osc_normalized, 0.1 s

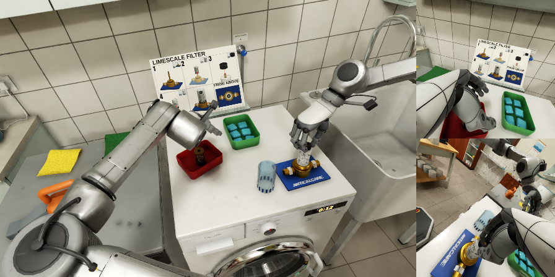R 564 36 139, -1 -1 -100, -23 97 0, 19, tips 15 31 134, 25 64 135, 7 68 135, -12 61 131. L 670 330 185, 40 -56 -73, -82 -58 0, 60, tips 12 -13 134, 25 -89 136, 7 -89 135, -11 -89 132. Base. Camera 69 350 663, 75 -1 -66, -10 -99 -10

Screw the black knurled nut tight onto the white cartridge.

[0.000, 0.000, 0.000, 0.000, 0.000, 0.000, 0.62, -0.001, -0.003, -0.011, 0.000, 0.000, 0.000, 0.000, 0.000, 0.000, 0.000, 0.007, 0.000, 0.002, 0.003, -0.002, 0.000, 0.000, 0.000, -0.15, 0.000, 0.000, 0.000, 0.000, 0.000, 0.000, 0.000, 0.000, 0.000, 0.000, 0.000, 0.000, 0.000, 0.000, 0.000]
